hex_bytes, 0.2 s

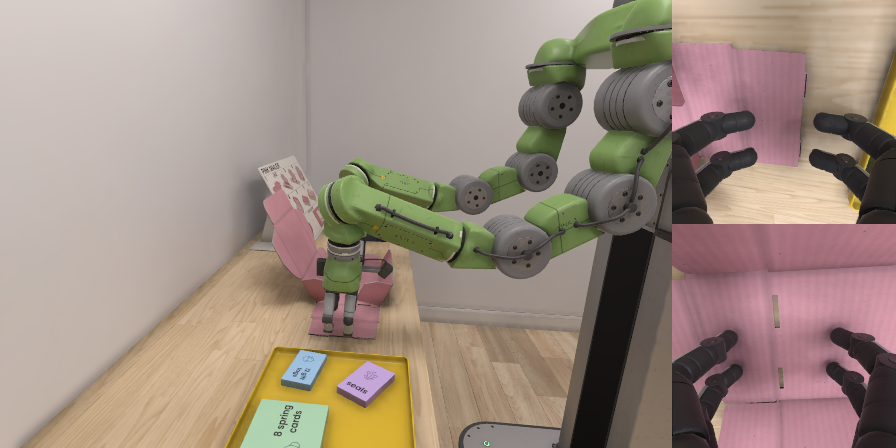R 53 401 1025, -2 100 0, -14 -1 -99, 84, tips 19 -49 146, 18 50 147, -18 50 147, -18 -50 146. L 15 389 702, -1 99 15, -13 15 -98, 46, tips 18 31 131, 18 -31 131, -18 -31 130, -18 31 130. Base. Camera 418, 0 26 96, 100 -1 0

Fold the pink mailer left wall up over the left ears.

80080080080080080048580080080080080080080080080080080080082383688578A8377F9A17800800800800800800800800800800800800800800800
